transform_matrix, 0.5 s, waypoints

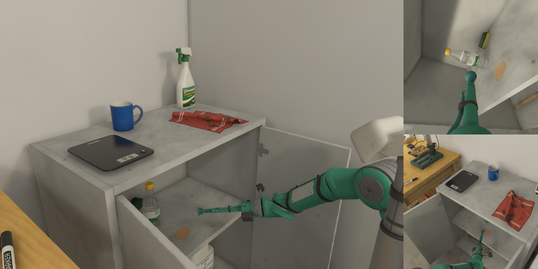R 509 447 131, 28 93 -22, 41 -32 -85, 40. Camera -422 500 790, 93 -7 -35, -7 -100 0
matrix: 0.865 0.414 0.282 0.509 -0.148 -0.325 0.934 0.447 0.479 -0.850 -0.220 0.131; gripper: 0.040

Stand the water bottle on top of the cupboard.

matrix: 0.787 0.523 0.327 0.550 -0.250 -0.214 0.944 0.546 0.563 -0.825 -0.038 0.076
